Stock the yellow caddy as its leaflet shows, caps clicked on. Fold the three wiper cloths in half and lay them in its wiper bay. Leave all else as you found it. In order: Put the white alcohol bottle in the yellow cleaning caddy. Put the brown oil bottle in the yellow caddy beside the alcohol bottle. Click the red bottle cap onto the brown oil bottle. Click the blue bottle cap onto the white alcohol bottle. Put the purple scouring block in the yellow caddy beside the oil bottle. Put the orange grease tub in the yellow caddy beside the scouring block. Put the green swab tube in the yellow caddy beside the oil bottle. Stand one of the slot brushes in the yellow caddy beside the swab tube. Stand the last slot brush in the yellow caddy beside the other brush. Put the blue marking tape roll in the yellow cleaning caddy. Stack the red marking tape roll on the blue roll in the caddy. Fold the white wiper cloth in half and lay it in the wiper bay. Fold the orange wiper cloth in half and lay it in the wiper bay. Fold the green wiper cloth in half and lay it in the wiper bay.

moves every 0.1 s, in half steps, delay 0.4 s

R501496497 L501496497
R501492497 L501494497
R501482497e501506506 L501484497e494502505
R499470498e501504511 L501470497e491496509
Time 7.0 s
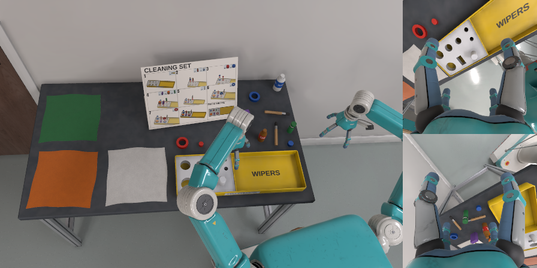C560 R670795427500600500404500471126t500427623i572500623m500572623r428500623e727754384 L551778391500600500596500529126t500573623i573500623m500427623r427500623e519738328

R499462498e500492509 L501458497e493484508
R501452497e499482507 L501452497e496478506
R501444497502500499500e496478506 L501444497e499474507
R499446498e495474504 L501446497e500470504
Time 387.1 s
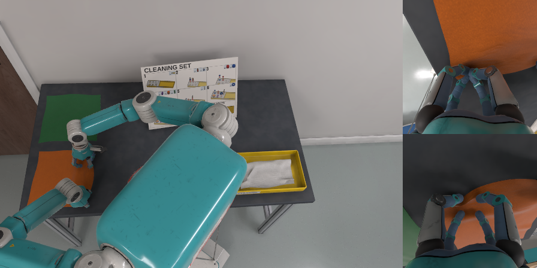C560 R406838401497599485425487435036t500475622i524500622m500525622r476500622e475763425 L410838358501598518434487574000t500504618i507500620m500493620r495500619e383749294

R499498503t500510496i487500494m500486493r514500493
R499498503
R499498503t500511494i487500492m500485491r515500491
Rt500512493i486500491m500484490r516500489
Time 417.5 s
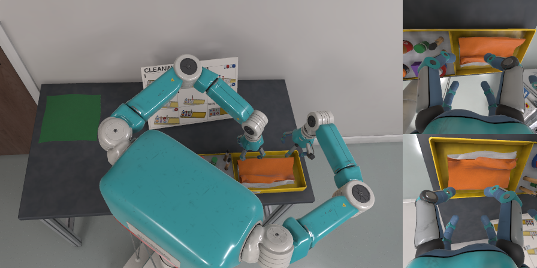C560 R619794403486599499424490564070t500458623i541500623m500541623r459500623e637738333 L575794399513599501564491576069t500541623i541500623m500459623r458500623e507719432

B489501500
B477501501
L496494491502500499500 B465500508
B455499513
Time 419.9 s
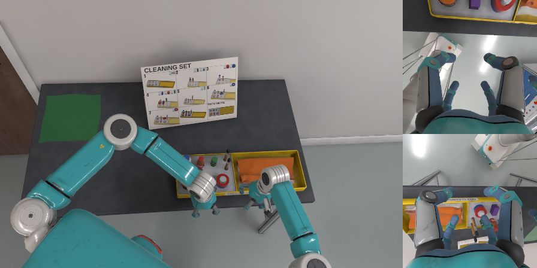C560 R573794351486599498420490559070t500458623i541500623m500541623r459500623e596738280 L528794344514599502559490580069t500541623i541500623m500459623r458500623e461719373

R498498501 B501508568
B500511571
L498498501 B500513574
B499516572
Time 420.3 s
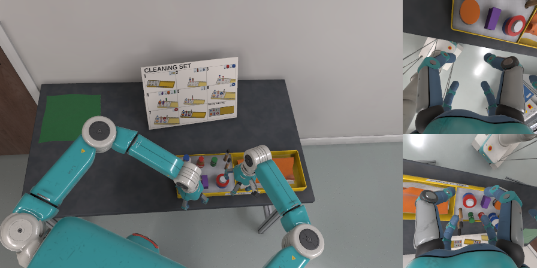C560 R559794367486599496412490545070t500458623i541500623m500541623r459500623e593738299 L516794352513599504544490589069t500541623i541500623m500459623r458500623e446719370

R498498501 B498519569
B498522572
B497525573
B497528568
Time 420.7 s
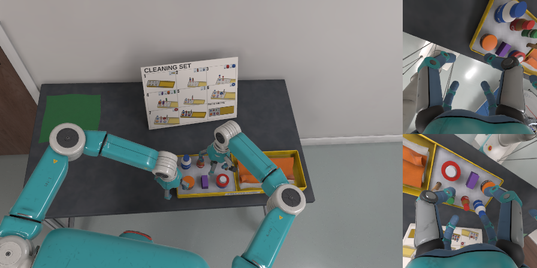C560 R536794387488599493403490523070t500458623i541500623m500541623r459500623e585738328 L497794363512599507522490597069t500541623i541500623m500459623r458500623e425719363

B497531568
B497535562
R500498500 B498537556
B498539558
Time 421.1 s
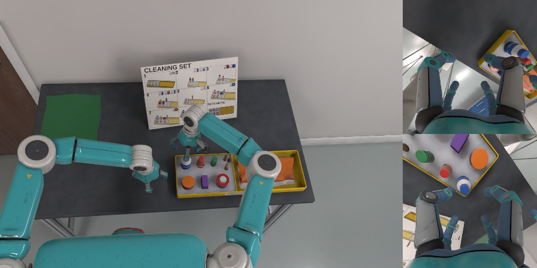C560 R509794400490599490401490501070t500458623i541500623m500541623r459500623e570738354 L478794368510599510500490600069t500541623i541500623m500459623r458500623e407719352

B500542551
B501543550
B503545541
B505547528
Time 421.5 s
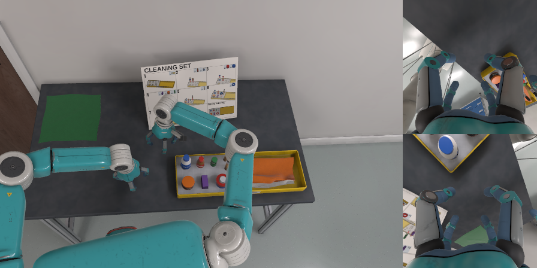C560 R486794405492599488402490482070t500458623i541500623m500541623r459500623e554738373 L461794368508599511481490598069t500541623i541500623m500459623r458500623e394719339

B506548512
R503498501
hold
L508494494
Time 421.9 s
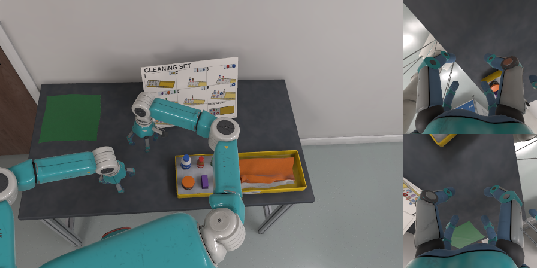C560 R468794406493599487406490468070t500458623i541500623m500542623r459500623e540738384 L449794366506599512467490594069t500541623i541500623m500459623r458500623e387719327

hold
hold
hold
hold
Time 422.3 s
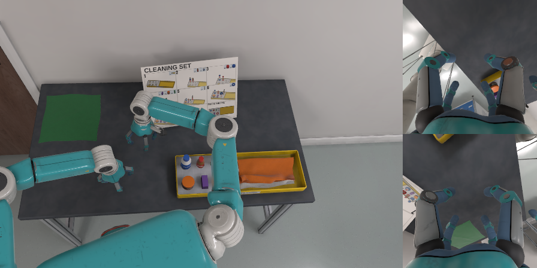C560 R470794407493599487405490470070t500458623i541500623m500542623r459500623e539738385 L450794367506599512469490594069t500541623i541500623m500459623r458500623e386719327

hold
hold
hold
R491498491500506500500 L487498500500506500500 B500500500
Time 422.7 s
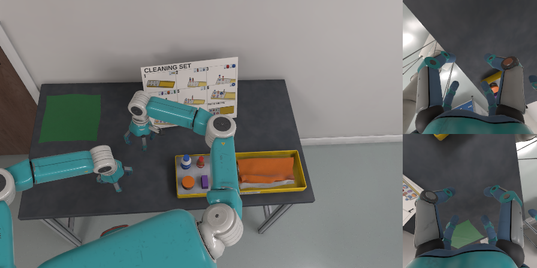C560 R468794407493599487406490468070t500458623i541500623m500542623r459500623e538738386 L448794367506599512467490594069t500541623i541500623m500459623r458500623e386719326

R480496481500514500500 L472498498500514500500
R463494465501520502500 L451496495502520499500
R468498466500530500500 L449498500502530499500
R466500466498532501500 L445500506500532500500
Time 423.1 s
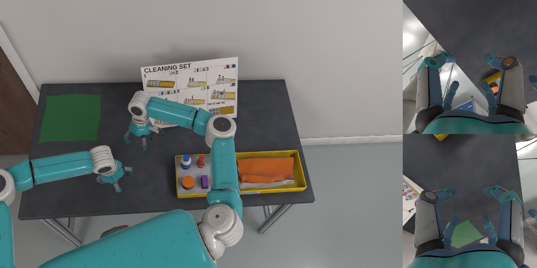C560 R468794407493599487405490469070t500458623i541500623m500542623r459500623e538738386 L448794367506599512468490594069t500541623i541500623m500459623r458500623e386719326

R456498459500530500500 L440498500500530500500
R450496455501528502500 L434496496502530499500
R449496458501528502500 L432498497501530497500
R451498464500530500500 L434500501499528498500
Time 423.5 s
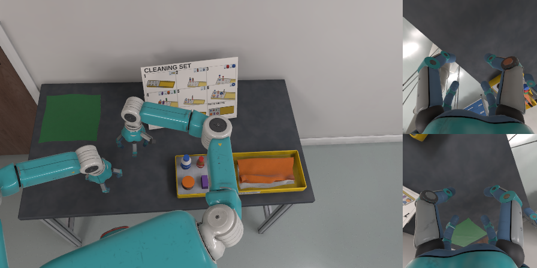C560 R461794401491599488401489486070t500458623i541500623m500542623r459500623e535739386 L438794367508599511485490598069t500541623i541500623m500459623r458500623e378720322

R453498463498530501500 L436498500500528500500
R455498462501530502500 L437498499502530499500
R456498459501530502500 L439498498502530499500
R454498460500530500500e463498491 L438498501502530499500
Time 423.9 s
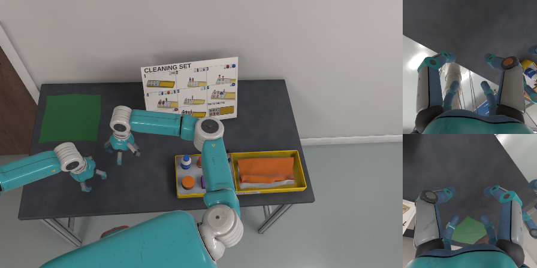C560 R450794392488599491401489509070t500458623i541500623m500542623r459500623e528740385 L424794367512599509508490599069t500541623i541500623m500459623r458500623e367721317

R455498462498530501500 L436498502502530499500
R455496462500530500500 L437498499502530499500
R457498461500530500500 L439498498500530500500
R455498462501528502500 L437498499500530500500
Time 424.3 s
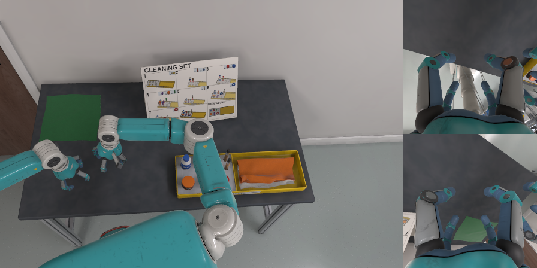C560 R439794384485599494406488531070t500458623i541500623m500542623r459500623e520742384 L410794367514599507529489595069t500541623i541500623m500459623r458500623e358722311

R456498464501528502500 L440498500502530499500
R465496468500524500500 L451498499502524499500
R475496476500516500500 L464496500500516500500
R489498487501508502500 L484498499500510500500
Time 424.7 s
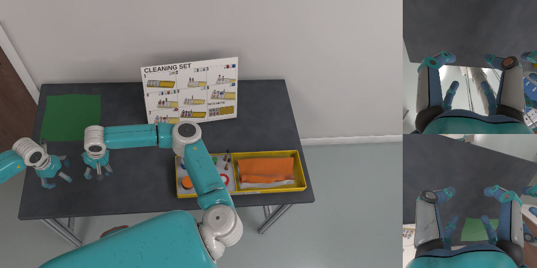C560 R429794376484599497415488552070t500458623i541500623m500542623r459500623e510741381 L396794367516599504550488586069t500541623i541500623m500459623r458500623e353724305

R498498496
hold
L502496499
hold
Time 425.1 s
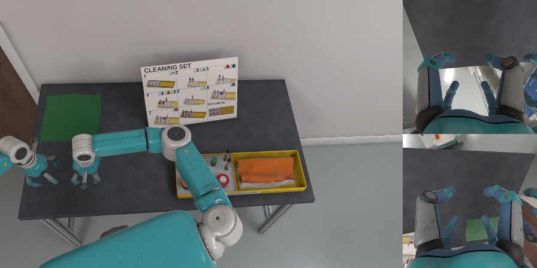C560 R422794370483599499424488564070t500458623i541500623m500542623r459500623e502742378 L386795367517598502563487577069t500541623i541500623m500459623r458500623e350725302

hold
L502496499
hold
hold
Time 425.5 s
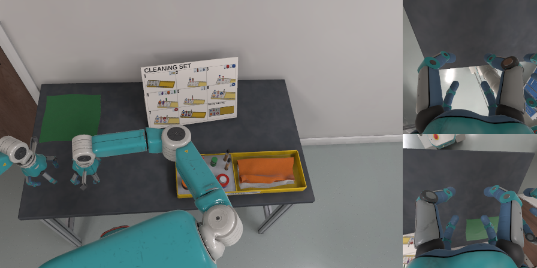C560 R422794370483599500425487564070t500458623i541500623m500542623r459500623e502742377 L386795367517598502564487576069t500541623i541500623m500459623r458500623e349725302

hold
L502496499 B503500501
B513500501
B527500500
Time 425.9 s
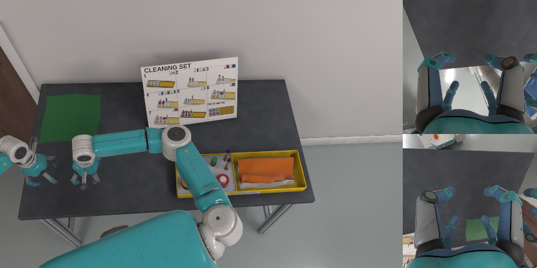C560 R422794370483598499424487564070t500458623i541500623m500542623r459500623e502742377 L386795368517598502564487576069t500541623i541500623m500459623r458500623e350725302

B539500497
B549500496
B556499496
B559499496
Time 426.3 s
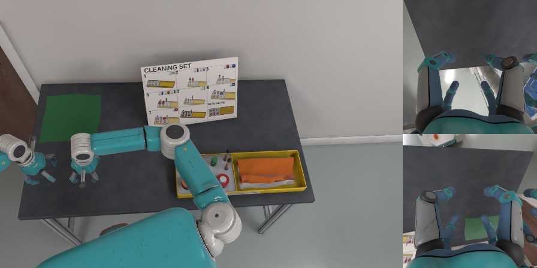C560 R419794373483598500424487564070t500458623i541500623m500542623r459500623e501742380 L384794370517598503563487577069t500541623i541500623m500459623r458500623e348725303

B558499497
B554499497
B547499498
B536499498
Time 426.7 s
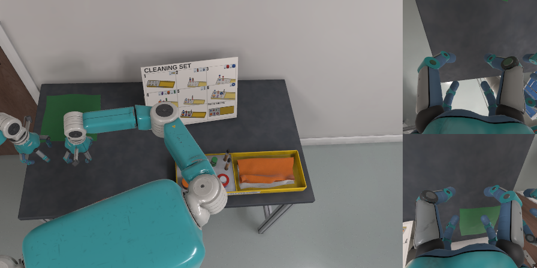C560 R410794394483599499424487564070t500458623i541500623m500542623r459500623e492742399 L374794391517598502563487577069t500541623i541500623m500459623r458500623e340725322

B522499499
hold
hold
R502496495500502500500
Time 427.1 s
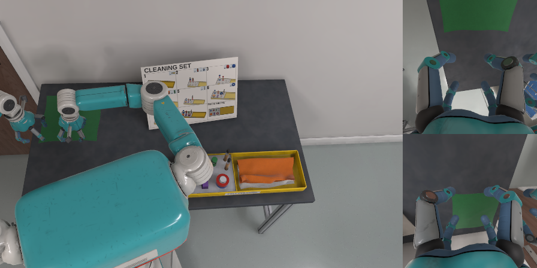C560 R401795415483599499424487564070t500458623i541500623m500542623r459500623e482742420 L365795412518598502563487576069t500541623i541500623m500459623r458500623e330725344

hold
hold
hold
L503496496
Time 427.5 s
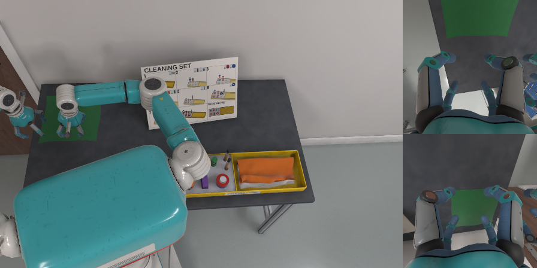C560 R400794417483598500425487564070t500458623i541500623m500542623r459500623e481742425 L364794414517598502564487576069t500541623i541500623m500459623r458500623e328725349

hold
hold
hold
R502510504 L501510502 B500500500
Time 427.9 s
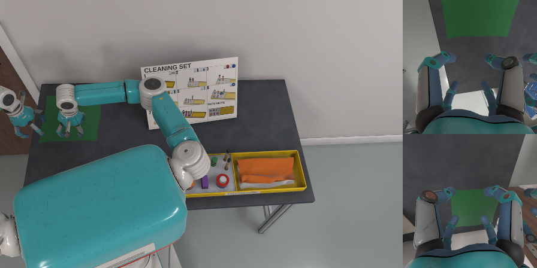C560 R400795418483599499425487565070t500458623i541500623m500542623r459500623e480742425 L364794415517598502564487576069t500541623i541500623m500459623r458500623e328725349

R501526511 L500526509
R498544519 L500544518
R497556526 L501556524501500502500
R500562527502500499500 L501562524
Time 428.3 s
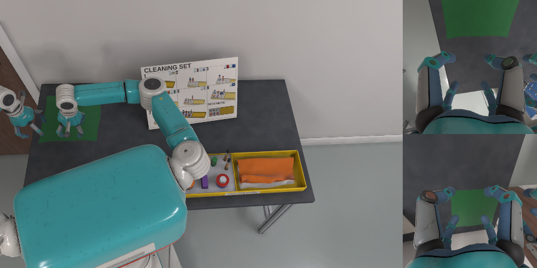C560 R400795418483599499425487565070t500458623i541500623m500542623r459500623e480742425 L364795415517598502564487576069t500541623i541500623m500459623r458500623e328725349

R500562527 L501562524
R498560528 L501562524503500501500
R498562528502502499500 L499562525
R498562528 L499562525501500502500
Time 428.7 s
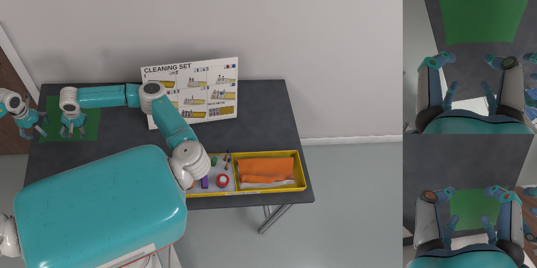C560 R399806423483599499425488565070t500458623i541500623m500542623r459500623e480747423 L364806420517599502564487576069t500541623i541500623m500459623r458500623e331731353

R499558525 L500558522501498502500
R499546521 L502546517
R498532514 L502532513
R498514505 L501514506
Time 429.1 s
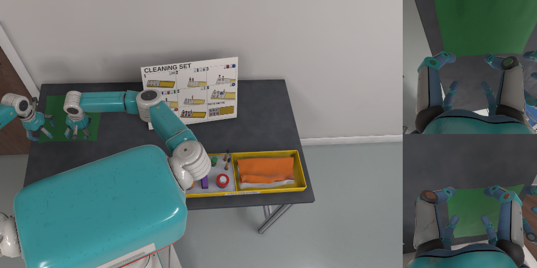C560 R399821429484599500425488565070t500458623i541500623m500542623r459500623e478754420 L363820425517599503564487576069t500541623i541500623m500459623r458500623e338741357

R501502502 L500502500501500502500
hold
hold
hold
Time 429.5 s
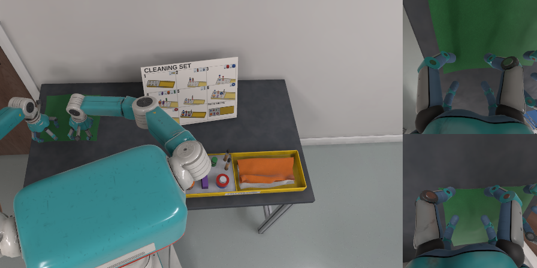C560 R399830433485599500425488565070t500458623i541500623m500542623r459500623e475758416 L364830429516599503563488576069t500541623i541500623m500459623r458500623e346749361

hold
hold
R499496498
hold
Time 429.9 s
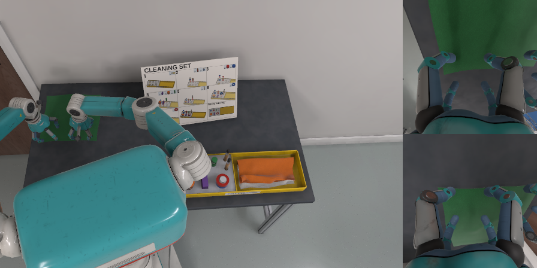C560 R399831434484599501425488565070t500458623i541500623m500542623r459500623e474759415 L363830429515599503563488576069t500541623i541500623m500459623r458500623e347749362

hold
hold
R502500499 L501500497
R502504499 L501504497
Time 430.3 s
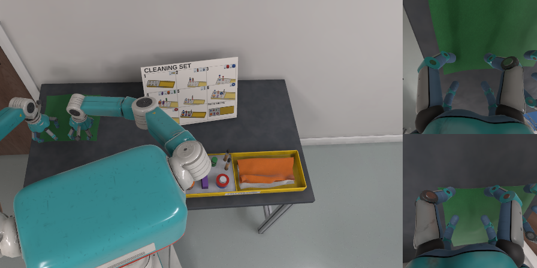C560 R399830434484599501425488565070t500458623i541500623m500542623r459500623e474759415 L363830429515599503563488576069t500541623i541500623m500459623r458500623e347749362

R503508496 L499510498
R503510496 L499512498
R504512498 L501512497
R504512498 L500512496
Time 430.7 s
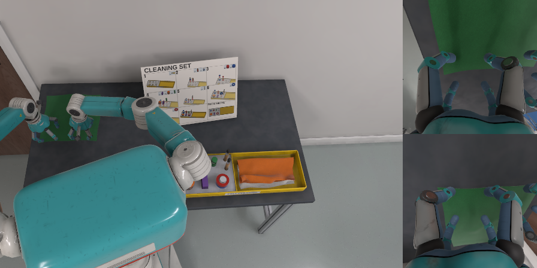C560 R399831434484599501425488565070t500458623i541500623m500542623r459500623e474759415 L363831429515599503563488576069t500541623i541500623m500459623r458500623e347749361

R501512497 L497512495
R501512497 L498512496
R501510497 L501508497
R501506497 L502504499
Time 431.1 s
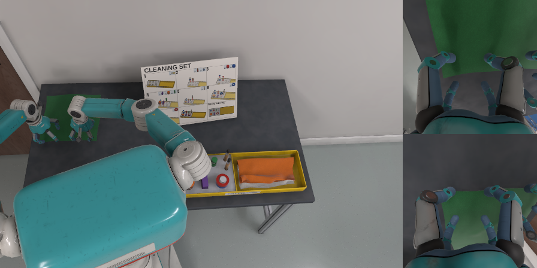C560 R399834433485599501425488565070t500458623i541500623m500542623r459500623e474760414 L363834429515599503563488576069t500541623i541500623m500459623r458500623e348751362

hold
hold
hold
R500498500503500501500 L502500499i501500500
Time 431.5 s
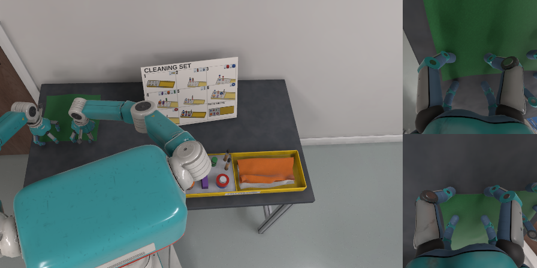C560 R399837433484599501425488565070t500458623i541500623m500542623r459500623e473762413 L363836429515599503563488576069t500541623i541500623m500459623r458500623e349753362

R500500500504500500500t500501500i499500500m500499500r501500500 Lt500499500i499500500m500501500r501500500
R502500499t500505499i493500499m500493499r507500499 L500500500t500495499i493500499m500507499r507500499
R503500501t500506500i491500499m500491499r509500499 L498500501t500494499i491500499m500509499r509500499
R504500503t500508499i490500498m500490498r510500498 L498500501t500492499i489500499m500511499r510500499
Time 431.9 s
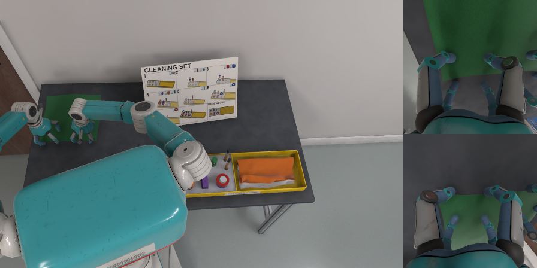C560 R399837433484599501425488565070t500458623i541500623m500542623r459500623e473762413 L363837429515599503563488576069t500541623i541500623m500459623r458500623e350753362

R504498503i493500499m500494499r506500499 L498500501t500500501i500500501m500500501r500500501
R503498501t500500501i504500501m500504501r496500501 L498498501t500502501i503500501r497500501
R503498501t500499501i504500502m500504502r496500502 L498498501t500501500i504500501m500497501r497500501
R503498501i504500501 Lm500497501
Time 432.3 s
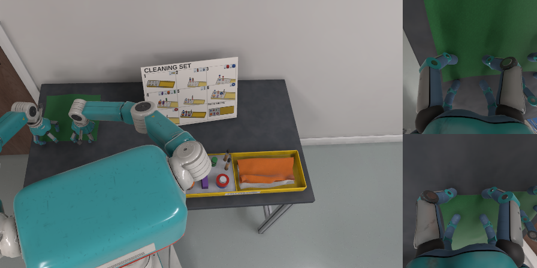C560 R400837433485599502425487565060t500462623i535500622m500535622r465500622e474762413 L363837429515599503563488576058t500536623i536500622m500465622r465500622e350754362

R504500503i499500500m500500501r500500501 L496500502i501500501m500499501r501500500
R504500503t500503500i493500499m500493499r506500499 L496500502t500496499i495500499m500505499r507500498
R504500503t500507499i488500497m500488497r511500497 L496500502t500495499i493500499m500508499r509500498
R504500505r511500497 L496500502t500493499i491500498m500510498r510500498
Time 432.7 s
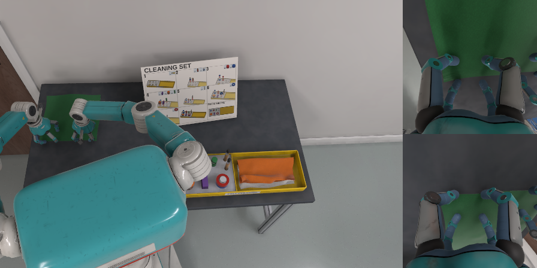C560 R400837434484599502425487565057t500465623i535500623m500535623r465500623e474762413 L362837430515599503563488576056t500536623i534500623m500466623r464500623e351754362

Ri494500499m500495499r506500499 L498498501t500496500i494500499m500506499r505500499
R501498502t500498501i506500502m500505502r495500502 L498498501t500495500i493500499m500507499r506500499
R503498501i505500502m500504502r495500502 Lt500501501i504500502m500496502r497500502
R504498503t500498502i504500502r496500502e503494505 L498498501i505500502
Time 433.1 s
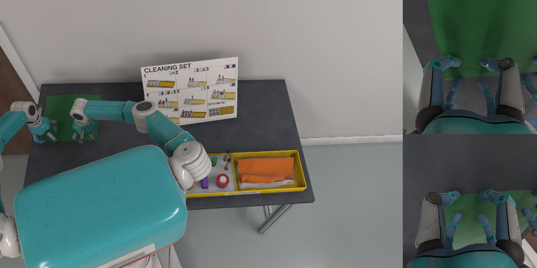C560 R401838434485599502425487565045t500469622i527500621m500528622r472500622e474762413 L361837430515599503563488576047t500532622i530500622m500471622r471500622e352754363

Rm500501501e502494504 L498498501m500494502
Li505500502m500494502
R503500501 L497498499i505500501m500494501
Li505500501m500494501r499500500
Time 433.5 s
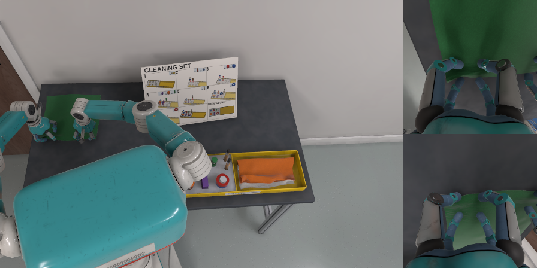C560 R401838435484599502425487565044t500471622i529500622m500529623r471500623e475762414 L361837431515599503563488576040t500528622i525500622m500475622r474500622e353755363

Li505500501m500494501
Rt500501500i499500499m500498499r502500499 Li503500501m500497501r501500500
R504500503i499500500m500499500r502500500 L497500499t500497499i496500499m500505499r506500498
Rt500502500i498500500m500497500r503500500 Lt500495498i493500498m500508498r509500497
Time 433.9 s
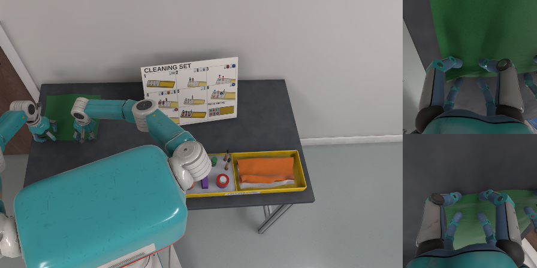C560 R401837435484599502425487565045t500471623i529500623m500530623r470500623e475761414 L361837431515599503563488576044t500530623i528500623m500472623r471500623e353755363

R504502503t500504499i495500499m500495499r505500499 L496500502t500494498i491500497m500509497r509500497
R504502503t500506498i492500497m500492497r508500497 Lt500497500i495500499m500505499r505500499
R504500505t500507498i490500497m500491497r509500497 L499498503t500497500i495500499m500505499r504500499
R504500503t500504499i495500499m500495499r505500499 Lt500501502i505500503m500495503r495500503
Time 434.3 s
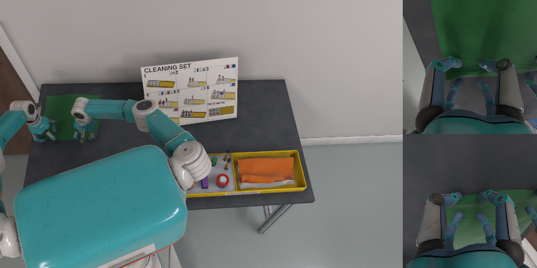C560 R401837436484599502425487565044t500472623i529500623m500529623r471500623e475761414 L360837431515599503563488576042t500528622i527500622m500473622r474500622e353755363

R503498501t500504499i495500499m500495499r505500499 L498496501t500500501i500500501m500500501r500500501
Rt500504499i496500499m500495499r504500499 L498496501t500500501i503500502m500496502r496500502
R502498499i496500499r504500499 Lt500498500i499500500m500502500r502500500
Rt500503500i497500499m500497499 Lt500495498i493500498m500507498r507500498
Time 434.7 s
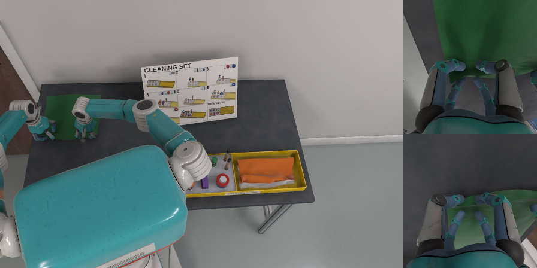C560 R402838436485599502425487565029t500478621i520500621m500521621r479500621e475761414 L360838432515599503564488576030t500523621i520500620m500480621r481500620e354755364

Rt500501501i499500501m500500501r500500501 Lt500500501i503500502m500498501r498500501
Rt500499501i501500501m500502501r498500501
Ri502500502m500502502r498500502
Rt500499501m500502501r498500501 Lt500501500i506500501m500496501
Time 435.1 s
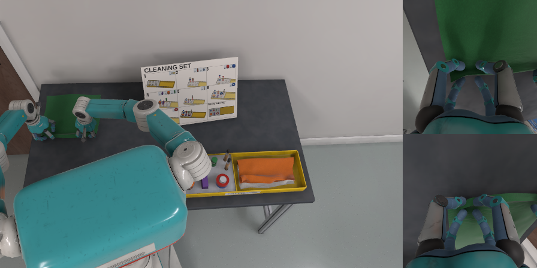C560 R402838437484599502425487565020t500482620i517500620m500516620r484500620e476761415 L359837432515599503563488576031t500523622i521500622m500479622r478500622e355755364

Rt500499501i502500501m500502501r498500501 Li506500501r499500500
Rt500499501i502500501m500502501r498500501 L499500498t500497499i500500501m500501500r503500499
R502498499t500498501i502500501m500502501r498500501 Lt500493498i492500498m500507498r509500497
Rt500499501i500500501m500500501r500500501 L497500499t500488495i485500494m500514494r516500493
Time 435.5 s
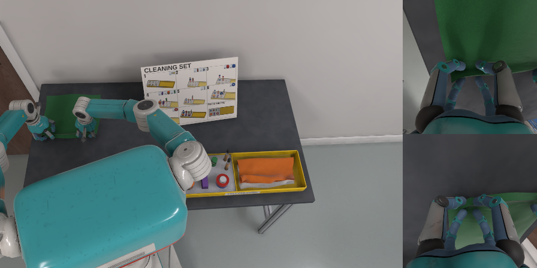C560 R402838437484599502425487565022t500482621i517500621m500517621r482500621e476761415 L360837432515599503564488576032t500523623i520500622m500479622r477500623e355755364

R503500501t500504498i493500497m500493497r507500497 Lt500484492i477500487m500522488r523500488
Rt500510495i484500492m500484492r516500492 L500498500t500487493i481500489m500519490
R503500501t500517491i475500485m500476485r524500485 L498498501t500508504i508500505m500492505r491500505
R503498501t500516491i477500485m500478486r522500486 Lt500501501i497500500m500502500r501500501
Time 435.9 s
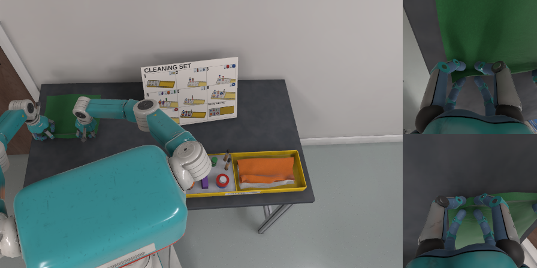C560 R402838437484599502425487565024t500481622i519500622m500519622r481500622e476761415 L359838432515599503564488576024t500519622i518500622m500482621r481500621e355755364

Ri482500488r517500489 L497498499t500492496i485500492m500515492r513500493
R503498501i482500488 Lt500484491i478500485m500522485r521500486
R503498501t500512494i481500488m500482488r517500489 L498498501t500507504i508500504m500491504r491500505
R504498500 Lt500502502i498500500m500501500r500500501
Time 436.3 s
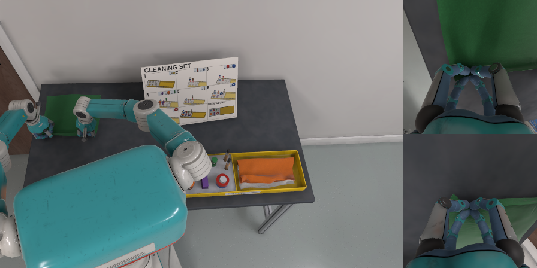C560 R403838437484599502425487565004t500490618i508500617m500508617r492500617e476762415 L359838432515599503564488576012t500513620i511500619m500488619r489500619e357756365

Rt500512493i481500487m500481487r518500488 L497496499t500493496i486500492m500514492r512500493
R503498501t500513492i480500486m500480486 L497496499t500484490i477500484m500524484r523500484
R504498503r519500487 L497498499t500485491i478500484
L496498500
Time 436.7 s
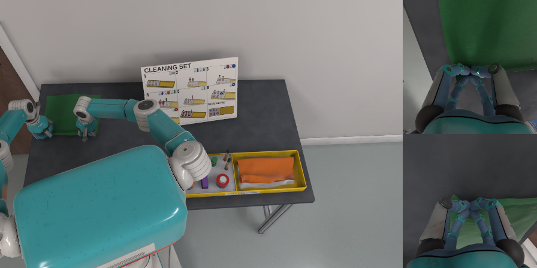C560 R403838437484599502425487565003t500491619i508500618m500508618r493500617e476762415 L358838433515599503563488576010t500512620i510500620m500489620r490500619e358756365

Lm500521485r520500486
Li477500484
Ri479500485
Lm500521485
